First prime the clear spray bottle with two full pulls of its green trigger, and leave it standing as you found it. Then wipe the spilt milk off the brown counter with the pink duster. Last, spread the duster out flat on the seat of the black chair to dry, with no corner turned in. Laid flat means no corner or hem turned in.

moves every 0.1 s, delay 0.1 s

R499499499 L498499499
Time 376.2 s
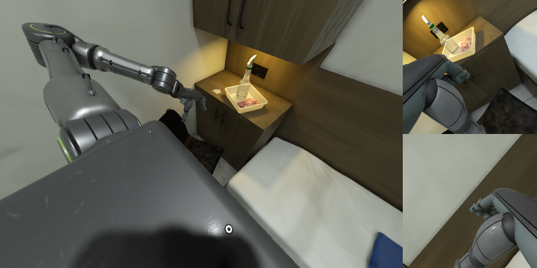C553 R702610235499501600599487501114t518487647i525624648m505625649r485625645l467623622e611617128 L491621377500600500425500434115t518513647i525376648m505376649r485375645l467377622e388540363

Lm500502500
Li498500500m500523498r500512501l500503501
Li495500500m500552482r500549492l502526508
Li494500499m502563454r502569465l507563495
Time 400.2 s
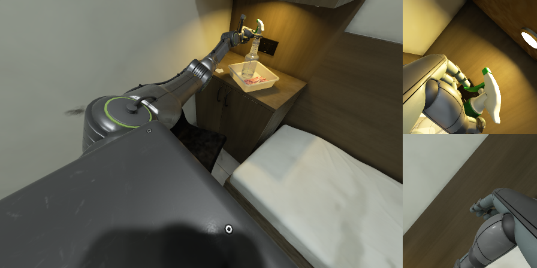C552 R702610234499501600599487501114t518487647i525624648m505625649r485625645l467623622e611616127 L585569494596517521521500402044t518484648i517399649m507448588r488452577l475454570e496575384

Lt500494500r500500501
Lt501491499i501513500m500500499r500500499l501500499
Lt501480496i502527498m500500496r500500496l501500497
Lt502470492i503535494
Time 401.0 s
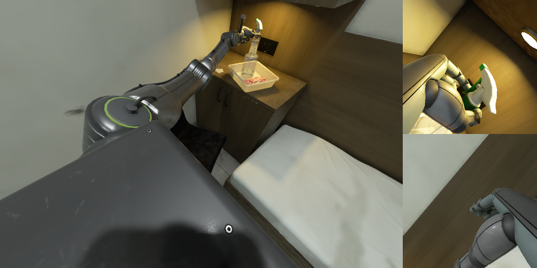C552 R702610234499501600599487501114t518487647i525624648m505625649r485625645l467623622e611616127 L585569494596517521521500402021t518469647i518413649m507448581r488452573l475453566e496575384

L499499496i504529492m500500496r500499497l500500497
L499499494t503469490r500499497l500500497
L499499494m500499497r499499497l500499498
L499498494
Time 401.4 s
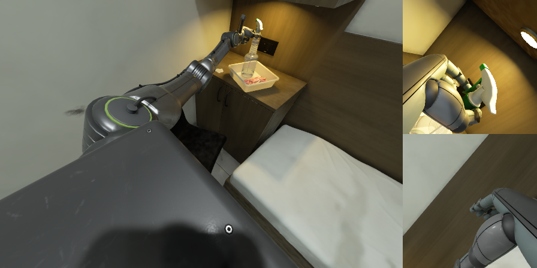C552 R702610234499501600599487501114t518487647i525624648m505625649r485625645l467623622e611616127 L585569493596518521521500402021t518469647i519413649m508448577r489451569l475452562e496576384

L500498494
Lt503470490m500499499r500498499l500499499
L499498496
hold
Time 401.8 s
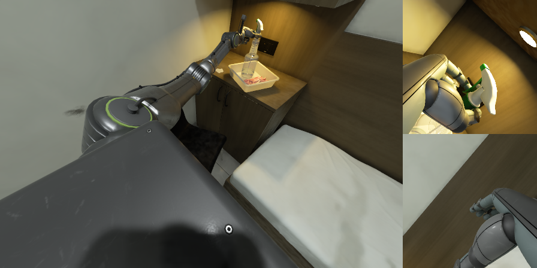C552 R701608235499501600599487501114t518487647i525624648m505625649r485625645l467623622e610615127 L584567493596518521521500402021t518469647i519413649m508447575r488450567l474451561e494576384

hold
hold
hold
hold
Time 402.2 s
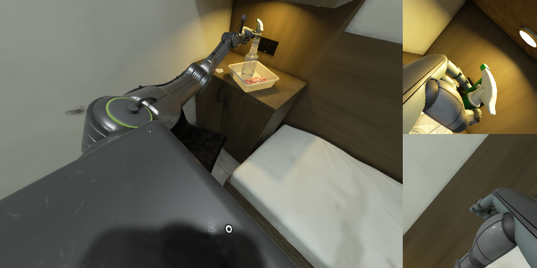C552 R701608235499501600599487501114t518487647i525624648m505625649r485625645l467623622e610615127 L584567493596518521521500402022t518469647i519413649m507446575r488449567l474450561e493577384

hold
L498498500t502485496i501515497
L498498501t501500500i500501500
L498498502t500501500i500499500
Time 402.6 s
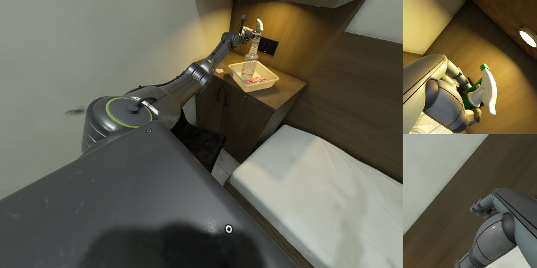C552 R701608235499501600599487501114t518487647i525624648m505625649r485625645l467623622e610615127 L584567493596517521521500402022t518469647i519412649m507446575r488449567l474450561e493577384

L498499502
L498500502t501496499i500504499
L498500502t502496499i500505499
L498500502t502499499i500502499m500500501r500500501l500500501
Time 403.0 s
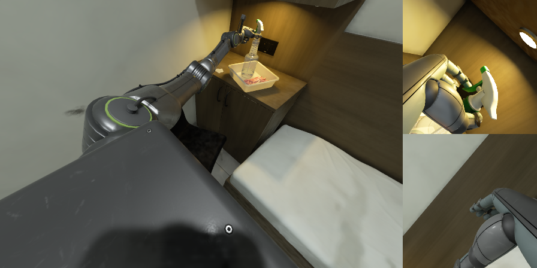C552 R702610234500501600599487501114t518487647i525624648m505625649r485625645l467623622e611616127 L585569493596517521521501402033t516476648i519405649m507446575r488449567l474450561e496577384

Lt502507500i499498500m500501506r500502505l500500503
Lt502511500i498494500m500502509r500501504l500501504
Lt503513500i497491500m500502509r500504505l501503506
Lt501508501i498492500m500500507r500503505l501501504
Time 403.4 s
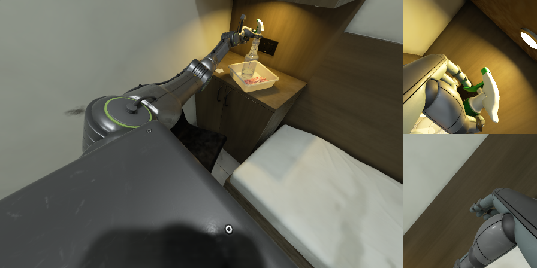C552 R702610234499501600599487501114t518487647i525624648m505625649r485625645l467623622e611616127 L585569494596517521521500402044t518485647i518400649m507448582r488451571l474451564e496575384

Lt499502501i499496500m500500504l500500503
L498498498t499499500i500501500l500500502
Li501504500m500500501r500500502l500500502
Lt500499500i501504500r500499502
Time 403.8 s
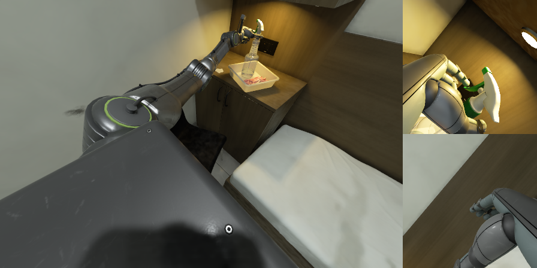C552 R702610234499501600599487501114t518487647i525624648m505625649r485625645l467623622e611616127 L585569494596517521521500402050t518490648i517395649m507448587r488454576l474453569e496575384

Li500503500l501500501
L499504498i500502500r500499501l501501501
L499513498r500499501
L499521498500499500500
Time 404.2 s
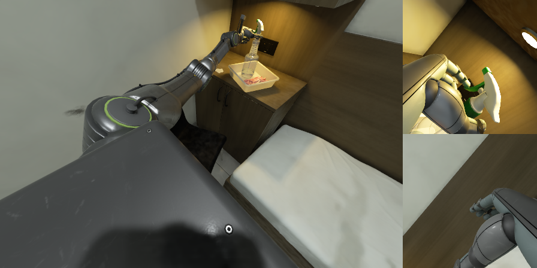C552 R702610234499501600599487501114t518487647i525624648m505625649r485625645l467623622e611616127 L585570494596517521521500402048t518489648i518399649m507448588r488453578l475453570e496576384

L499525497500496500500
L500521496500493500500
L500513495500491500500
L500505494500491499500
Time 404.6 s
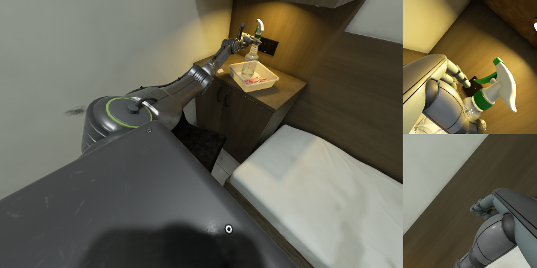C552 R701608235499501600599487501114t518487647i525624648m505625649r485625645l467623622e610615127 L584576495595518526526500403048t518489648i518399649m507448588r488452578l475453571e495578383

L500500495500490499500
L500500495500489500500
L501501495500487500500
L501501495500485500500
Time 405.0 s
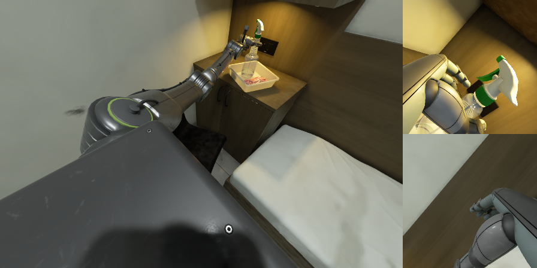C552 R702610234499501600599487501114t518487647i525624648m505625649r485625645l467623622e611616127 L586579493592518536537500407048t518489648i518399649m507448588r488452578l475453571e497585381

L502501494501482499500
L502501493501480499500
L502501493501479499500
L502500493500478499500
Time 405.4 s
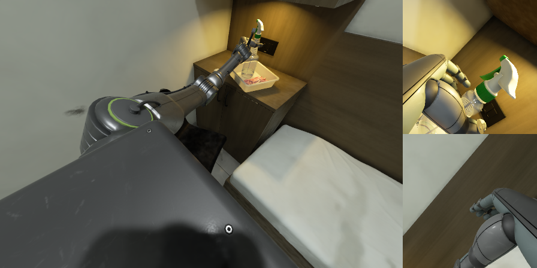C552 R702610234500501600599487501114t518487647i525624648m505625649r485625645l467623622e611616127 L586580492583518553554500416048t518489648i518399649m507448588r488452578l475453571e502589377

L503501494500478499500
L503501494500478500500
L503501494500481500500
L502500495500484500500
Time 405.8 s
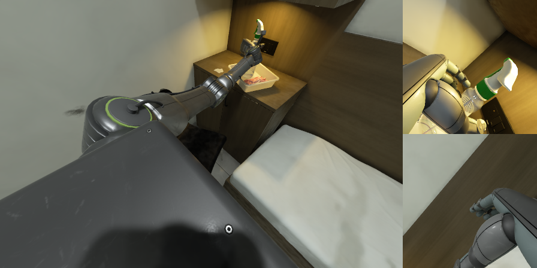C552 R702610234500501600599487501114t518487647i525624648m505625649r485625645l467623622e611616127 L586581491568517572573500431048t518489648i518399649m507448588r488452578l475453571e512588373

L500500496
L499500497500494500500
hold
L498499499
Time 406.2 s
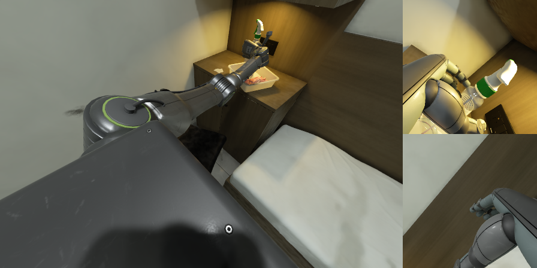C553 R701611234500501600599487500114t518487647i525624648m505625649r485625645l467623622e610618127 L587582492559517579580500440048t518489648i518399649m507448588r488452578l475453571e519584371

hold
hold
hold
hold
